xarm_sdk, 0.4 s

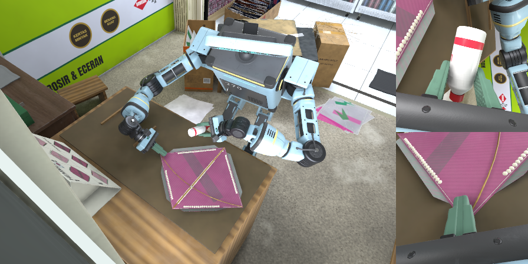R 600 -162 24, -14 79 -60, 98 18 1, 0. L 453 -49 121, 9 -86 -50, -41 -49 77, 36. Base. Camera 1151 362 1034, -56 -34 -75, -53 85 1
right.set_servo_cartesian([600.4, -162.0, 23.9, 179.5, -53.0, 101.0])
right.set_gripper_position(0)
left.set_servo_cartesian([453.5, -49.5, 121.1, 122.8, -23.4, -8.5])
left.set_gripper_position(281)
base.move(0.0, 0.0, 0.0)

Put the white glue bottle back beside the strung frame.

right.set_servo_cartesian([600.0, -162.3, 21.0, 179.8, -52.7, 100.7])
left.set_servo_cartesian([447.1, -83.5, 126.7, 119.2, 9.7, -2.8])
left.set_gripper_position(0)
base.move(0.1, -0.1, 0.0)
